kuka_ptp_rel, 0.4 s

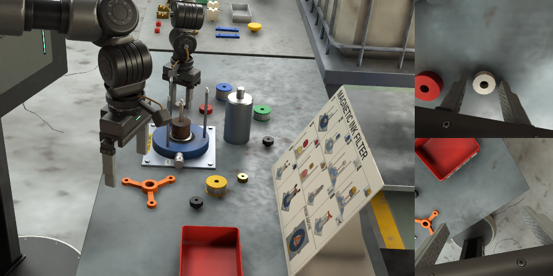R joints 132 24 -129 89 -72 38 148, 564 -266 283, 0 0 -100, 0 -100 0, 110. L joints 106 71 -127 126 -69 -8 45, 355 444 17, 0 0 -100, -99 13 0, 46. Torso joints 660. Base. Camera 1045 -1108 947, -30 79 -53, 92 39 5

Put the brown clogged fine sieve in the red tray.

R: PTP_REL {A1 -0.10, A2 -0.03, A3 -0.07, A4 -0.17, A5 0.03, A6 0.02, A7 -0.13}
L: PTP_REL {A1 11.48, A2 -2.92, A3 6.52, A4 5.47, A5 -10.47, A6 13.05, A7 9.14}
L: GRIP(68.7)
